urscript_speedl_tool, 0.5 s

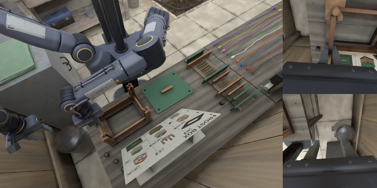R -495 576 122, 0 100 0, -84 0 -54, 56. L -261 615 171, 7 99 -12, 84 0 54, 8. Base. Camera 777, -8 88 46, 100 9 0

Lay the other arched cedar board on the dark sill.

speedl(in_tool([0.000, 0.000, 0.000, 0.00, 0.00, 0.00]), a=5) # right
rq_move(124) # right
speedl(in_tool([0.019, -0.001, 0.137, 0.00, 0.00, 0.00]), a=5) # left
rq_move(254) # left
set_base([0.000, 0.000, 0.000])
